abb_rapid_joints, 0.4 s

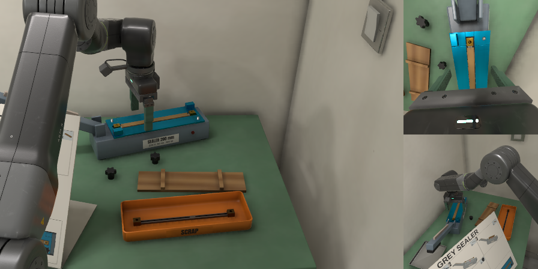R joints -17 64 46 0 70 60, 734 144 87, 0 0 -100, 67 74 0, 95. Torso joints 470. Base. Camera -238 -389 780, 78 29 -56, 38 -92 5
MoveAbsJ [-17.5,63.9,46.4,-0.1,69.7,59.9], vmax, fine, tool0;
g_MoveTo 95.4;
Set_torso [470.0];
Set_base [0.0,0.0,0.0];

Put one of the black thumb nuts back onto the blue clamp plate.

MoveAbsJ [-15.5,58.2,54.7,-0.2,67.1,19.9], vmax, fine, tool0;
g_MoveTo 57.9;
